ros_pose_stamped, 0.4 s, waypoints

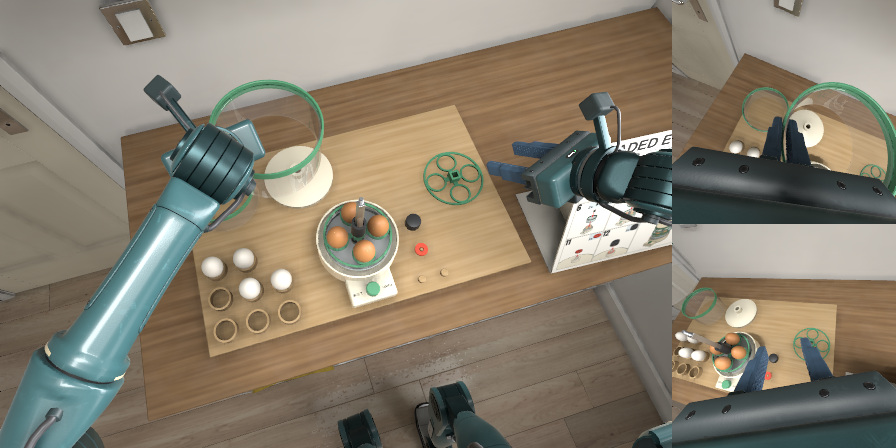R 518 -198 1157, 67 26 -69, 36 -93 0, 46. L 637 225 1201, 63 12 -77, 18 -98 0, 8. Base. Camera 293 134 1682, 35 -8 -93, -28 -96 -2
right_pose: {position: {x: 0.5178, y: -0.1979, z: 1.1573}, orientation: {x: -0.904, y: -0.169, z: -0.385, w: 0.074}}
right_gripper: {position: 0.0460}
left_pose: {position: {x: 0.6368, y: 0.2248, z: 1.2012}, orientation: {x: -0.936, y: -0.084, z: -0.341, w: 0.033}}
left_gripper: {position: 0.0079}
base: {forward: 0.0000, left: 0.0000, turn_left: 0.000}

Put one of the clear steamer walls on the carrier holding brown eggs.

right_pose: {position: {x: 0.5178, y: -0.1980, z: 1.1573}, orientation: {x: -0.904, y: -0.169, z: -0.385, w: 0.074}}
left_pose: {position: {x: 0.5968, y: 0.1072, z: 1.2130}, orientation: {x: -0.935, y: 0.097, z: -0.341, w: -0.032}}
left_gripper: {position: 0.0000}
